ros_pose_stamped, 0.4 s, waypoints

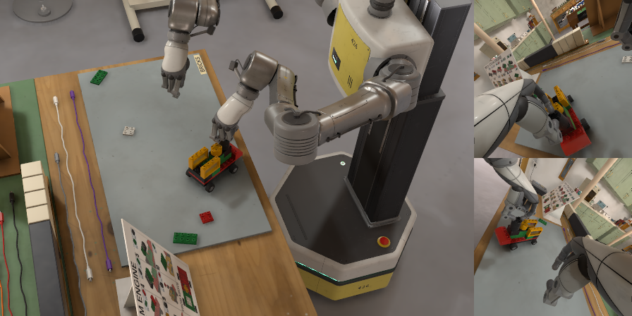R 603 -93 163, 0 0 -100, 50 87 0, 12, tips 16 31 122, 18 71 124, 7 47 80, -11 44 71. L 516 92 132, 1 -1 -100, -85 -53 0, 6, tips 17 -35 121, 19 -66 122, 7 -48 68, -11 -46 60. Base. Camera 900 1288 1518, -22 -61 -76, -96 29 4
right_pose: {position: {x: 0.6031, y: -0.0934, z: 0.1633}, orientation: {x: 0.259, y: 0.966, z: 0.000, w: 0.001}}
right_gripper: {position: 0.0115}
right_thumb: {thumb_x: 0.0165, thumb_y: 0.0310, thumb_z: 0.1222}
right_index: {index_x: 0.0177, index_y: 0.0708, index_z: 0.1241}
right_middle: {middle_x: 0.0072, middle_y: 0.0467, middle_z: 0.0795}
right_ring: {ring_x: -0.0106, ring_y: 0.0437, ring_z: 0.0712}
left_pose: {position: {x: 0.5160, y: 0.0920, z: 0.1324}, orientation: {x: 0.874, y: -0.487, z: 0.007, w: 0.002}}
left_gripper: {position: 0.0061}
left_thumb: {thumb_x: 0.0172, thumb_y: -0.0349, thumb_z: 0.1215}
left_index: {index_x: 0.0185, index_y: -0.0663, index_z: 0.1221}
left_middle: {middle_x: 0.0071, middle_y: -0.0482, middle_z: 0.0680}
left_ring: {ring_x: -0.0107, ring_y: -0.0464, ring_z: 0.0600}
base: {forward: 0.0000, left: 0.0000, turn_left: 0.000}

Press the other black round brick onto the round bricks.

right_pose: {position: {x: 0.6052, y: -0.0934, z: 0.1620}, orientation: {x: 0.259, y: 0.966, z: 0.000, w: 0.000}}
right_gripper: {position: 0.0117}
right_thumb: {thumb_x: 0.0160, thumb_y: 0.0304, thumb_z: 0.1222}
right_index: {index_x: 0.0173, index_y: 0.0707, index_z: 0.1240}
right_middle: {middle_x: 0.0071, middle_y: 0.0476, middle_z: 0.0789}
right_ring: {ring_x: -0.0106, ring_y: 0.0437, ring_z: 0.0707}
left_pose: {position: {x: 0.5164, y: 0.0928, z: 0.1329}, orientation: {x: 0.873, y: -0.487, z: 0.000, w: 0.003}}
left_gripper: {position: 0.0000}
left_thumb: {thumb_x: 0.0171, thumb_y: -0.0443, thumb_z: 0.1197}
left_index: {index_x: 0.0191, index_y: -0.0587, index_z: 0.1206}
left_middle: {middle_x: 0.0071, middle_y: -0.0482, middle_z: 0.0679}
left_ring: {ring_x: -0.0107, ring_y: -0.0455, ring_z: 0.0607}
